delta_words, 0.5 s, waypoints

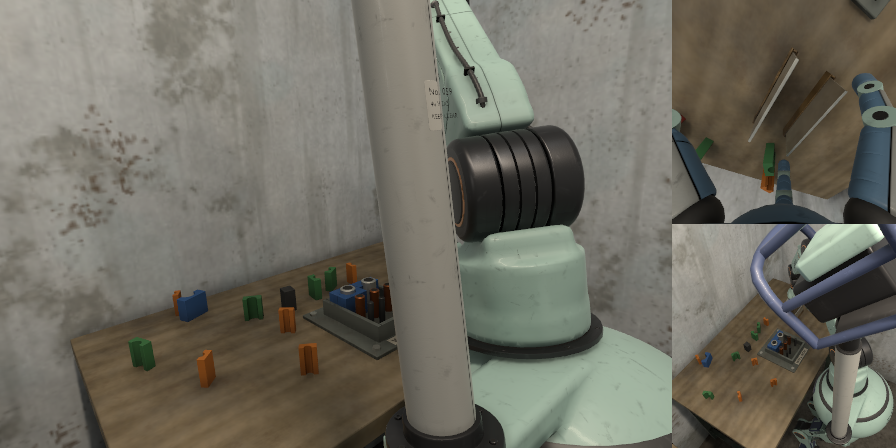R 199 325 982, 0 100 -1, -63 0 78, 142, tips 0 -112 126, 73 42 145, -74 43 145. Base. Camera 397, -1 24 97, 100 6 0

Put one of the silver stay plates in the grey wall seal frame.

R down 11 tipaway 0t500500500i494497501m507497501
